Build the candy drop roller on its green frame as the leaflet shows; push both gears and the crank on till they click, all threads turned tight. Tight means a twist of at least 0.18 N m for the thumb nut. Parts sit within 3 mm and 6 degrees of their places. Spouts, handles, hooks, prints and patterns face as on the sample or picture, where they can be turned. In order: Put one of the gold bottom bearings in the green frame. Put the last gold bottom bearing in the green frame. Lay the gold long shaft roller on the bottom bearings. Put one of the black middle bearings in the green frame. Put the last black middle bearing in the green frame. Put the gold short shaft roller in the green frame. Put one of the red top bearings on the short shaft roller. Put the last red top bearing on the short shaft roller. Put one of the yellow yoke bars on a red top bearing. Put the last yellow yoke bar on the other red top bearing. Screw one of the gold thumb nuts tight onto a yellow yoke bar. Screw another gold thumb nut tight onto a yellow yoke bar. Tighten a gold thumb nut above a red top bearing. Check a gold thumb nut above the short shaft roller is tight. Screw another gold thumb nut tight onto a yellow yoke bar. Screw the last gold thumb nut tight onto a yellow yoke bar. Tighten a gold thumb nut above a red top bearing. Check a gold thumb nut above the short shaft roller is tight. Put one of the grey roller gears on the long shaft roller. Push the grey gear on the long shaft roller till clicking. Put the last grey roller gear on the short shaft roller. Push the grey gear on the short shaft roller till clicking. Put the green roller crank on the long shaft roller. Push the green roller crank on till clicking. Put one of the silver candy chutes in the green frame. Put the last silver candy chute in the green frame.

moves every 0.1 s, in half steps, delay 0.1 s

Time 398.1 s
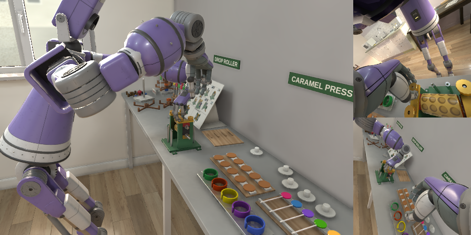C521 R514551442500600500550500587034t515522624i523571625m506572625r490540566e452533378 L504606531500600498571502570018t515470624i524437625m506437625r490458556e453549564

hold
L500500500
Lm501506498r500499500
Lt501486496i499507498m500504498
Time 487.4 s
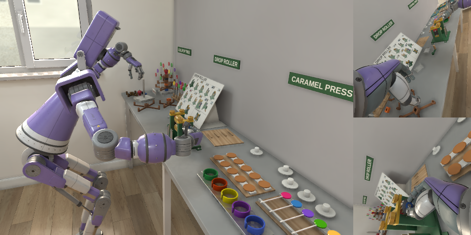C521 R514618524467500594589534531014t515532624i524561625m506562625r490540566e433607461 L429587676500600501406500534046t515484625i524423625m506422625r490460566e351585689

R484502538i500502501
Rt500504500i500499500m500498500r500500499
R482502539t500505499i500498499m500497499r500500497
R483500540
Rt500505499r500500497
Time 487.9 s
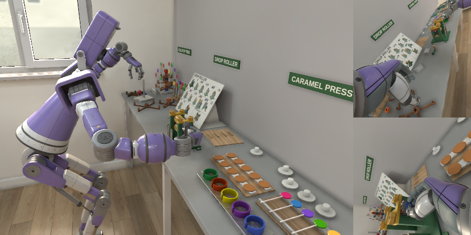C521 R513618524467499594589534531013t515532623i524561625m506560624r490540564e433607461 L429587676500600501406499534046t515484625i524423625m506422625r490460566e351585689

Rr500500497
Rr500501498
hold
hold
R500498504t500504500m500499500
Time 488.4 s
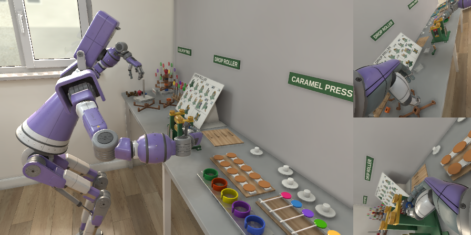C521 R513618524467499594589534531013t515532623i524561624m506560624r490541561e433607461 L429587676500600501406499534046t515484625i524423625m506422625r490460566e350585689

R501500497t500501500i500499500
R510500475t500499500i500501500m500501500
R519500448t500497500i500503500m500502500
R528500427t500496500i500504500m500505500
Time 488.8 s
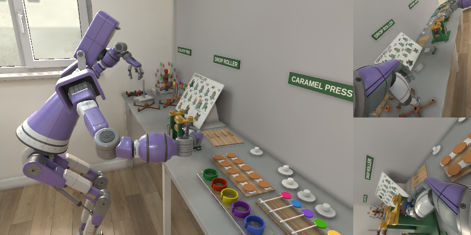C521 R515618521465500594588534533013t515532623i524561624m506560624r490541561e435608463 L428587677500600501406500534046t515484625i524423625m506422625r490460566e350585689

R526496428t500490501i500510501m500511501r500499503
R524478433t500491501i500510501m500510501r500499504
R518456446497500499500m500507501
R509436478490502495500t500497500m500503500r500500502
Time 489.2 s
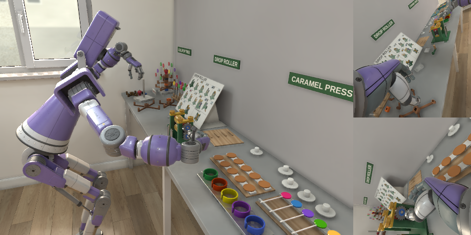C521 R520615507466500594588534532033t515523624i524571625m506571625r490540564e440606466 L429587677500600501406500534046t515484625i524423625m506422625r490460566e350585689

R496426517480502493500t500498500e480452463
R481426563469504490500r500500501
R467430594459506488500
R459442614454506485500
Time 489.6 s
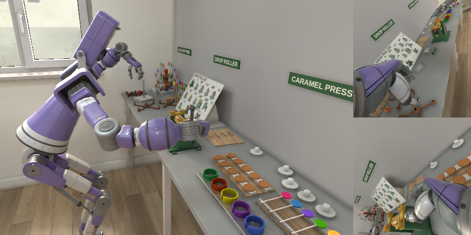C521 R518601512468517593591534525037t515521624i524573625m507573625r490540566e438597460 L429587677500600501406500534046t515484625i524423625m506422625r490460566e350585689

R456452623451506484500
R455464630449506483500
R455472630447508484500
R457482629448508485500
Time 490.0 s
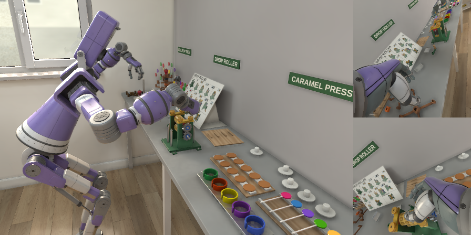C521 R510594537475552582595530510037t515520624i524573625m507573625r490540566e436587456 L429587677500600501406500534046t515484625i524423625m506422625r490460566e350585689

R460488632447508484500
R460500632448508485500
R459508631448508485500
R460522626448508487500e588478651
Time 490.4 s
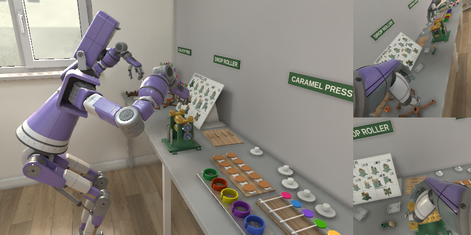C521 R502594563486580558598521495037t515520624i524573625m506573625r490540566e455590474 L429587677500600501406500534046t515484625i524423625m506422625r490460566e350585689

R459538624448508487500e571462649
R460558615452508490500e550448639
R463576608456506491500e533436629
R469590595461504493500e517436620
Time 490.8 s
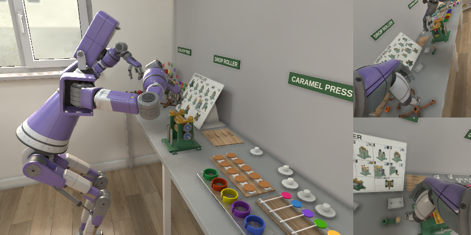C521 R494603586495596527598510484037t515520624i524573625m506573625r490540566e470583504 L429587677500600501406500534046t515484625i524423625m506422625r490460566e350585689

R472598585464504494500e506456624
R477594569471504496500e498490608
R483582551477502496500
R490568529487502499500
